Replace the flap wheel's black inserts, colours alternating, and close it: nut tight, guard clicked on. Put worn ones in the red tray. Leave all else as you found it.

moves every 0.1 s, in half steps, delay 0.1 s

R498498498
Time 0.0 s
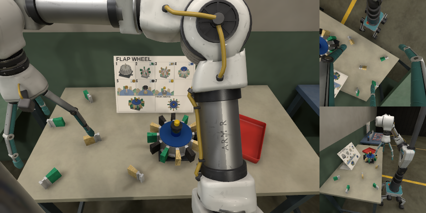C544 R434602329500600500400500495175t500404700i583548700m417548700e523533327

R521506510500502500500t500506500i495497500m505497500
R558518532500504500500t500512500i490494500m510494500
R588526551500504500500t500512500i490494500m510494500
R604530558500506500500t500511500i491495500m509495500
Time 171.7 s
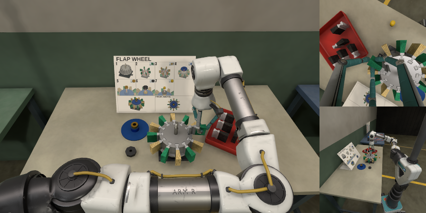C544 R549656379515599502401515499017t500484700i513507700m487507700e554604292

hold
R499500497
R499502497e500490496
R499502497
hold
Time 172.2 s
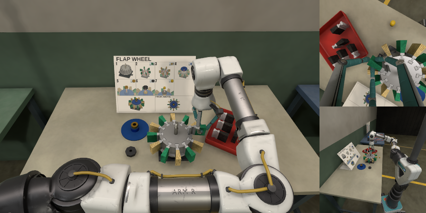C544 R549657380515599502401515499017t500484700i513507700m487507700e554603292

hold
hold
R496504499
R496514499
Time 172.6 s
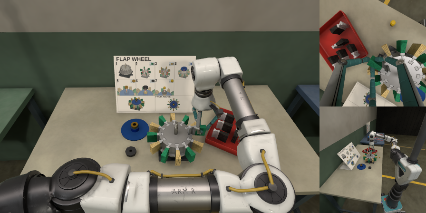C544 R549657379515599502401515499017t500484700i513507700m487507700e554602291

R496526499
R499534497
R499536497
R499536497
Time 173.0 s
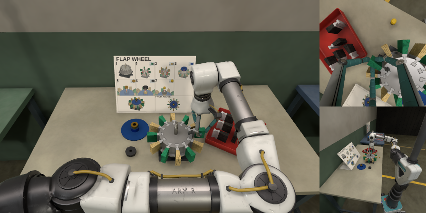C544 R549663380515599502401515499017t500484700i513507700m487507700e554602291

R499528497
R499520497
R499510497
hold
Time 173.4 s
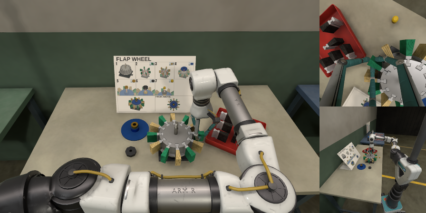C544 R549668380515599502401515499017t500484700i513507700m487507700e554602290

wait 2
Rt500501500i499500500m501500500
Rt500501500
Rt500499500i501500500m499500500
hold
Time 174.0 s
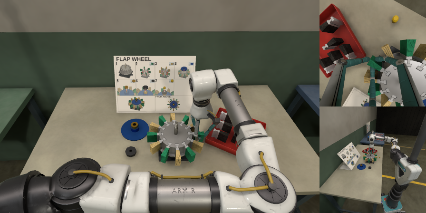C544 R549668380515599502401515499019t500483700i514507700m486507701e554602290

Rt500498500i501501500m499501500
Rt500498500i502501500m498501500
Rt500495500i505503500m495504500
Rt500490499i509506499m491506499
Rt500486499i513508499m488508499
Rt500490500i513509499
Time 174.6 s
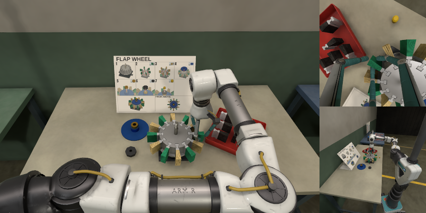C544 R549668380515599502401515499032t500477700i518510700m480511700e554602290

Ri514509500m491505500
Ri514509501m491505500
R494500498500500500500i515509502m491505501
Ri516510503m490506501
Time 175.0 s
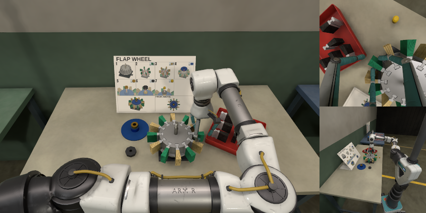C544 R549668380515599502401515499044t500467700i522513697m477514699e554602290

Ri517510503m489506502
Ri517510503
R493496495i517511503m488507502
R493470495i518511503m488507502e500506504
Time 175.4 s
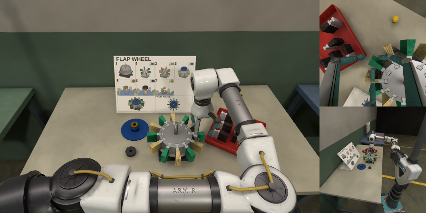C544 R549667380515599502401515499047t500467700i524514698m475515699e554602290

R493440497500498500500i518511502m488507501e500498504
R485412500500490500500i515509501e499474508
R474398505499478502500m502499500e496448509
R452394513499458504500i491495499m507496500e493432517
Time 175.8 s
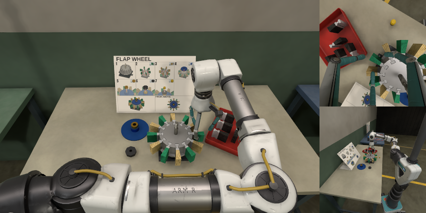C544 R548659380514599502401514497070t500467700i541524701m463521700e554601291

R432402520498442506500i487492499m508495500e490430524
R406426530498434506500i488492499m505497499e490440537
R392454534498432506500e494472553
R381478539498430506500e497504572
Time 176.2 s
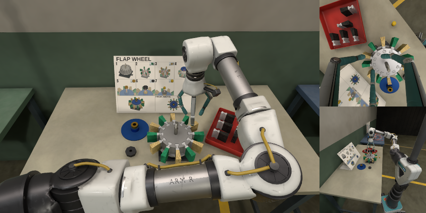C544 R537642383511599505407512466056t500467700i531518700m471517700e552589295

R379492540498430506500e495510578
R379506540496430505500i499500500e492516585
R380520536497430503500e489532593
R383538535497430503500
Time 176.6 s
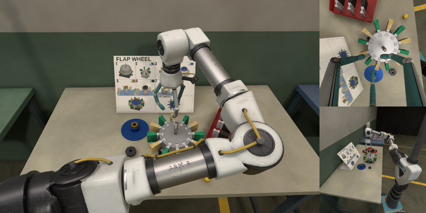C544 R513641392505600506434508426054t500467700i529516700m471516699e551589310

R387550535497432503500
R392560533495432502500
R396566534495432502500
R402576530495430502500
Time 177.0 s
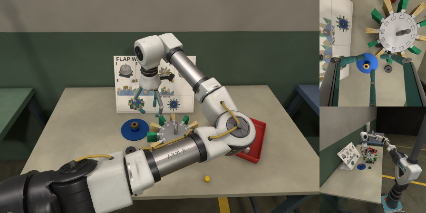C544 R495649398501600505466505406054t500467700i529517700m471516699e548600328

R407584528496432500500
R420592522496436500500
R434592519496446500500e472544545
R460564510498464499500
